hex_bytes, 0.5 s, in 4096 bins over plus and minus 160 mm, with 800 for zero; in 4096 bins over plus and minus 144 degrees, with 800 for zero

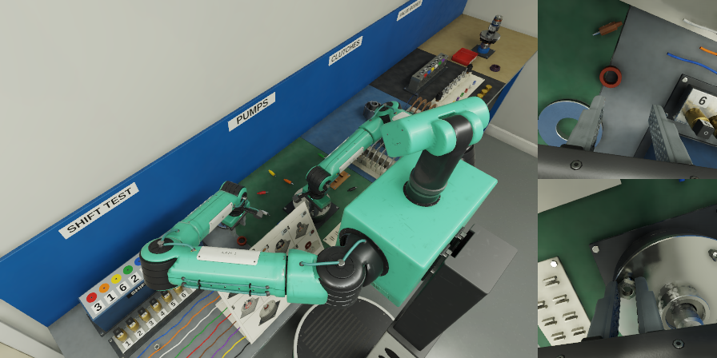R 159 1189 811, -1 100 0, -62 -1 79, 16. L -137 1114 688, 0 100 0, -56 -1 -83, 45. Base. Camera 1273, -2 77 64, 100 2 0

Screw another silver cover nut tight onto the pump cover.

80C805847800800800FFF800800800800800800965800800800
